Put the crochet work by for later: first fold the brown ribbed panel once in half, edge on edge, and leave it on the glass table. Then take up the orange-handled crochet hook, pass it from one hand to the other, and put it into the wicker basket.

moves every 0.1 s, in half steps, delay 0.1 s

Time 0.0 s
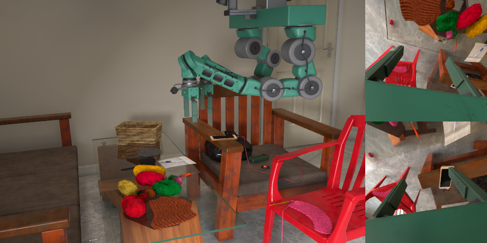C514 R528605729500600500472500596104e606577770 L505595643500600500472500596104e594564647

hold
B501502502
B505507508
B511515516
B516523524
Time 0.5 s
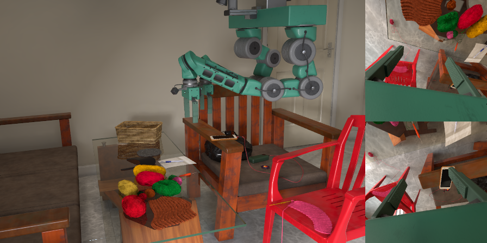C514 R527605727500600500470500595104e605577769 L506595640500600500470500596104e594564646

B513530531
B507537538
B503543544
B504550549
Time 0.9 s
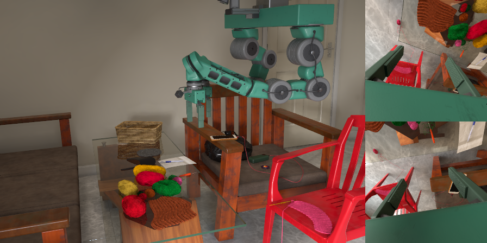C514 R524605703500600500461500592104e598577754 L512595614500600500461500592104e598564631

B507555552
B510559557
B513561559
B517562560
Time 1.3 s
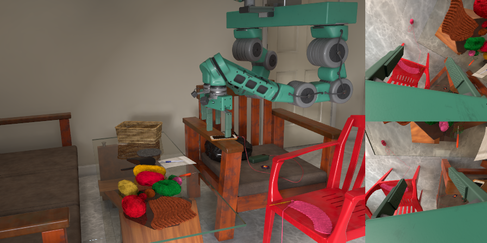C514 R530605665500600500446500584104e594577730 L533595575500600500446500584104e615564608

B520564561
B523562559
B526560557
B527555554
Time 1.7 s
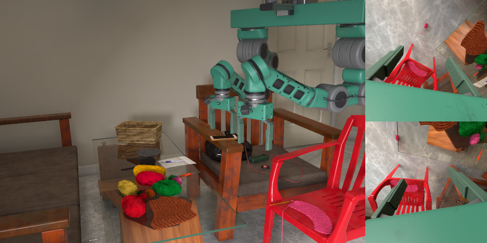C514 R540605622500600500431500573104e591577697 L559595534500600500432500573104e634564582

B526549550
B526544545
B524538539
B520531532
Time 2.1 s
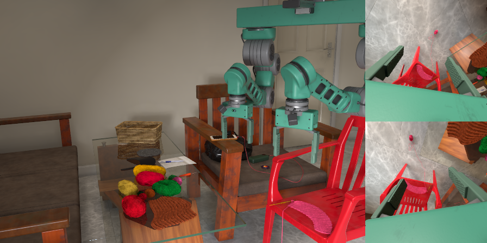C514 R550605586500600500421500562104e590577668 L581595503500600500422500562104e650564560

B516524526
B511516518
B506509510
hold
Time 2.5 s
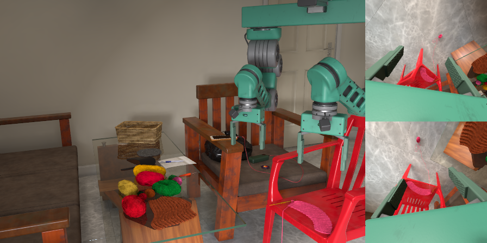C514 R556605570500600500417500556104e590577652 L593595489500600500417500556104e658564549

hold
B500500500
R500506500e500506500 L500506500e500506500
R501520497e500520500 L501520497e500520500
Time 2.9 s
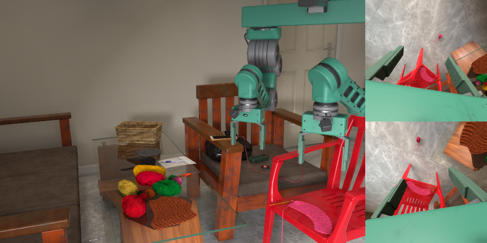C514 R556605570500600500417500556104e590577651 L593595489500600500417500556104e659564549

R500538500e500536500 L502538499e500536500
R499550503e500548500 L499550503e500548500
R501556502e500554500 L500556500e500554500
R502552499e500552500 L500552500e500552500
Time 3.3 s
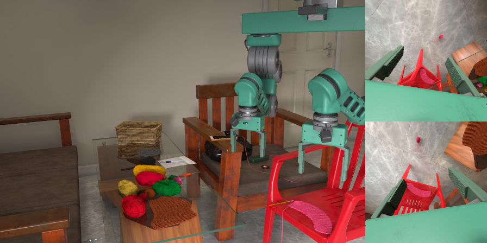C514 R556614570500600500417500556104e590584651 L593604489500600500417500556104e659571549

R501548497e500546500 L500548500e500548500
R500544500e500542500 L500544500e500544500
R498542501e500542500 L500542500e500542500
R500534500e499536498 L500534500e500536500
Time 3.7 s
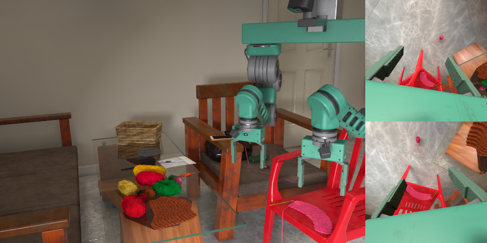C514 R556624570500600500417500556104e590595651 L593614488500600500417500556104e659582549

R500520500e500524496 L500520500e497524499
hold
hold
L500500500
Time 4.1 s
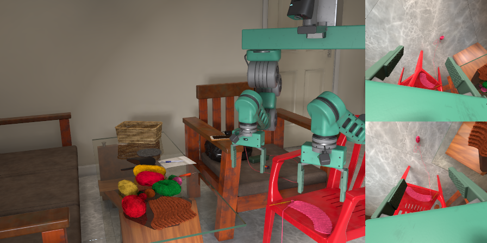C514 R556628570500600500417500556104e590600650 L593617489500600500417500556104e659587548

hold
hold
R487506510500496500500
R473512522498492501493
R458518535496488500500
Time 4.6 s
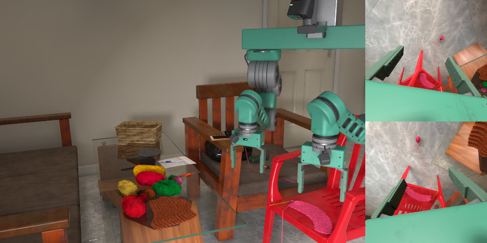C514 R555628570500600500417500555104e590600651 L594617488500600500417500556104e659587548

R445522544496484500487
R430528555496480500500
R422532561494478501487
R418534566492476502500
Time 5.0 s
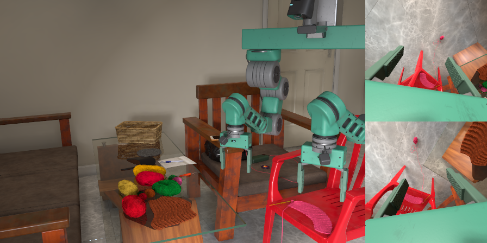C514 R544633579500600496411502545091e596606651 L594617489500600500417500556104e659587548

R416534567493476504493
R416534567495476503500
R416534567495476503492
R416534567495476503500
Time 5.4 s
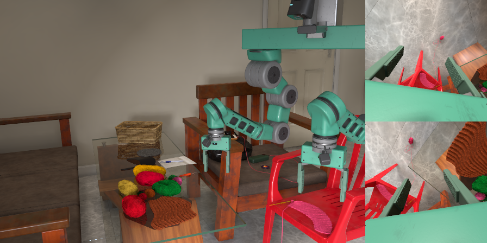C514 R527640593500600491404503529080e600614645 L594617489500600500417500556104e659587548

R418534566494476501492
R416534567494476501500
R414534568495476503493
R416534567495476503500
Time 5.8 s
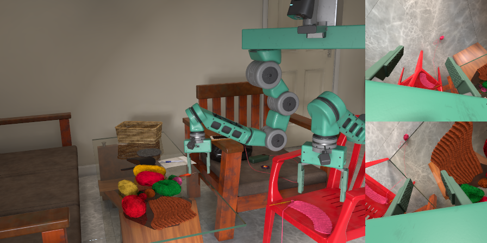C514 R509647608502599486401504512067e594619637 L594617488500600500417500556104e659587548

R416534567494476501492
R416534567492476502500
R418532566493476504490
R420534565495474503500
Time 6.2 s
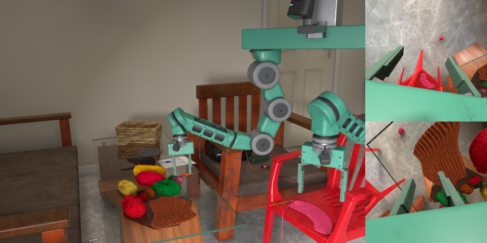C514 R492654622504598481400503494055e579621634 L594617488500600500417500556104e659587548

R422538561494472501492
R430546555492474502500
R439556547495478503500
R451576539497486502500
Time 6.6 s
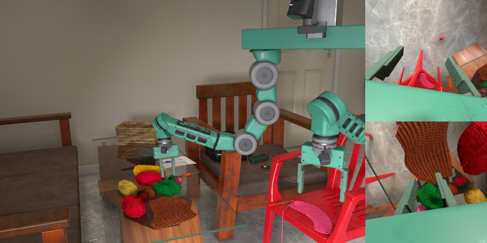C514 R476663635507597476403501475042e563621637 L593617489500600500417500556104e659587548

R462588530
R477588520501500502500
R489576509
R496560500
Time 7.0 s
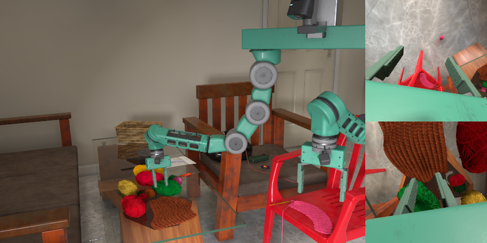C514 R468679642509596475405500469042e555621640 L593617489500600500417500556104e659587548

R499540498
R497518499
hold
hold
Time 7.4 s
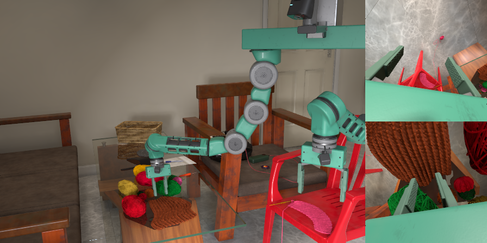C514 R467688642508597475405500469042e555621640 L594617488500600500417500556104e659587548

hold
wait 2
R500502500
R501504502
R502508503
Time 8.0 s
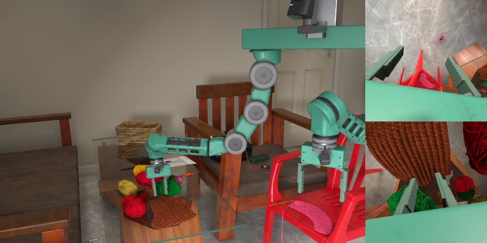C514 R467688642508597475405500469042e555621640 L593617489500600500417500556104e659587548

R502510503
R502512503
R503510505
R503510505
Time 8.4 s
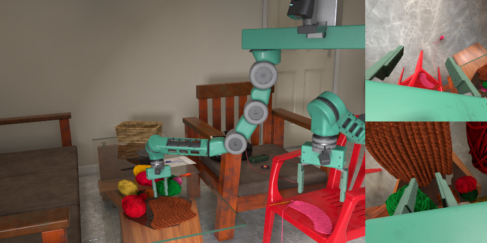C514 R468690643508597475405500469042e555621640 L593617489500600500417500556104e659587548

R502512503
R500514500
R500512500
R500512500
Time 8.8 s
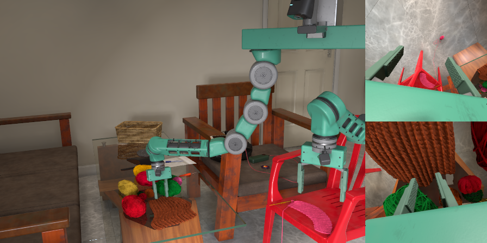C514 R468693644508597475405500469042e555622640 L594617489500600500417500556104e659587548

R502500499
hold
hold
hold
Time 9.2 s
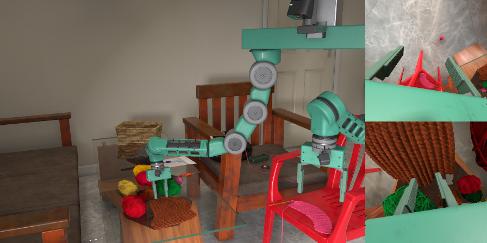C514 R468692644508597475405500469042e555621640 L593617489500600500417500556104e659587548

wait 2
R502504499
R502504499500500500490
R502506499500500500490
R501508497500500500490
R503510496
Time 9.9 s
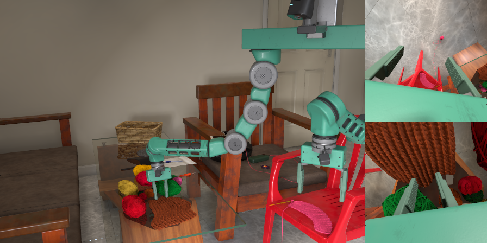C514 R468693644508597476405500469042e555622640 L593617489500600500417500556104e659587548

R503510496500500500490
R503510498500500500490
R503510496500500500490
R503510496500500500490
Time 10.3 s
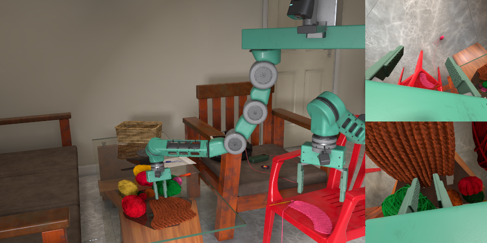C514 R468693643508597476405500469032e555621640 L593617489500600500417500556104e659587548

hold
R503508498498500501490
R503506498498500501490
R503506498500500500492
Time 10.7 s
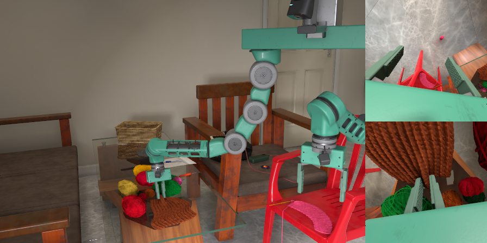C514 R468694643508597476405500469014e555621640 L593617489500600500417500556104e659587548

R502504499500500500494
hold
hold
hold
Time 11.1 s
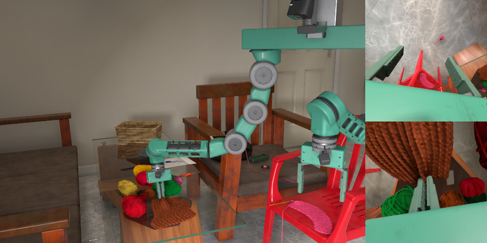C514 R468694643508597476405500469006e555622640 L593617489500600500417500556104e659587548

R500496500506500503500
R500486500514500504490
R502474495522498506500
R502464492528498510500
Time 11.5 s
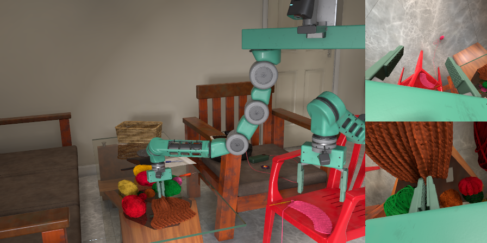C514 R468692643506598482405501469006e557622639 L594617489500600500417500556104e659587548

R504458486534500511500
R506456478536500512500
R509458470537500514500
R512462464537500514500
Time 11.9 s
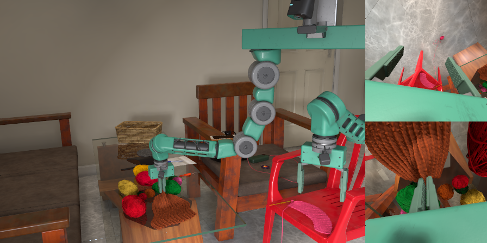C514 R469684640498600507405500469005e564624635 L593617489500600500417500556104e659587548

R515468457536500512500
R517470452536500512500
R518476446538500511500
R518482442538500511500
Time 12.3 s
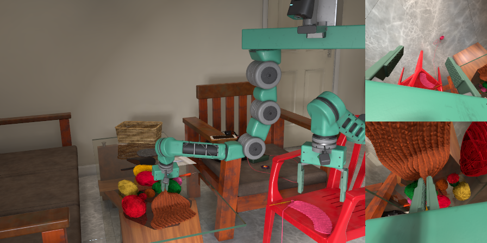C514 R472677630489594533405500469005e571625632 L593617489500600500417500556104e659587548

R519488439536498512500
R519494439536498512500
R522500440537500514500
R522504440537500514500
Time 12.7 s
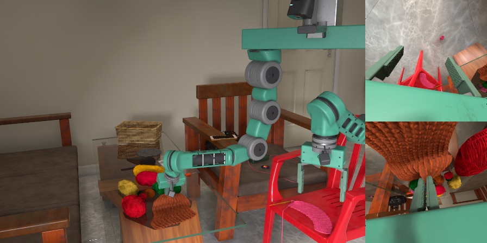C514 R477674618481580557405500469005e571625628 L593617489500600500417500556104e659587548

R520510441536500512500
R518516442538500511500
R517522447538500511500
R515526453536500512500
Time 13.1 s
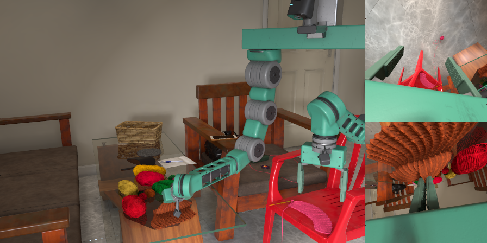C514 R481677605475559577405500469005e567624620 L593617489500600500417500556104e659587548

R513528461532500512500
R509526470525500509500
R505520481519500505500
R505514488514500504500
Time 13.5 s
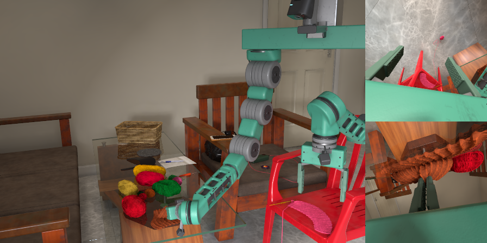C514 R483682597471539588405500469005e559619608 L594617488500600500417500556104e659587548

hold
hold
R501500502500500500500
hold
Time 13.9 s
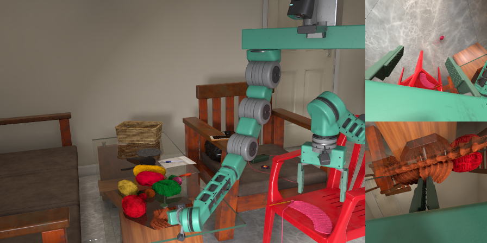C514 R484683596471534589405500469005e556616603 L594617489500600500417500556104e659587548

hold
hold
hold
R500502500500500500529
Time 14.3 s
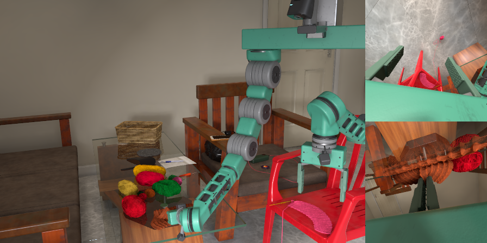C514 R484683596471534589405500469005e556616603 L593617488500600500417500556104e659587548

hold
R500500500
hold
hold
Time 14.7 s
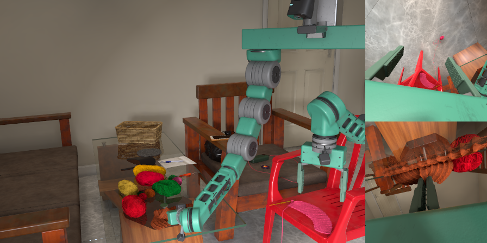C514 R483683596471534589405500469009e556616603 L593617488500600500417500556104e659587548

hold
hold
hold
hold
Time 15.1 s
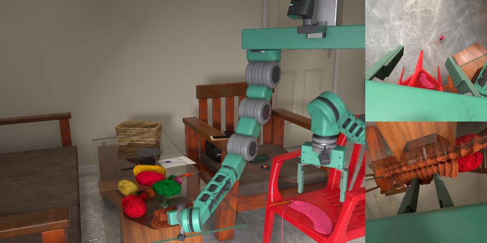C514 R484683596471534589405500469034e556616603 L593617489500600500417500556104e659587548

hold
R502496495
R506488485
R509474475
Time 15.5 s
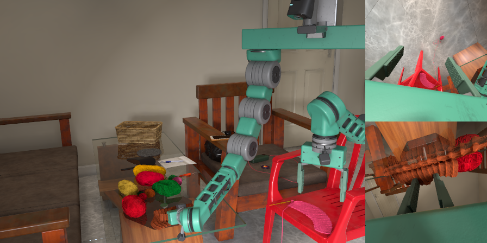C514 R484683596471534589405500469034e556616603 L593617489500600500417500556104e659587548

R513460465
R515456464495500498500
R513466474483500494500
R513474486472500490500
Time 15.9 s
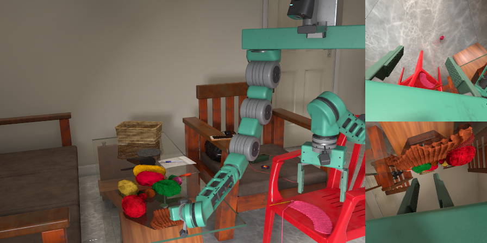C514 R486675589471537588405499469034e558617602 L593617488500600500417500556104e659587548

R511474491468500488500
R511470491468500488500
R509466488466500489500
R509464488466500489497
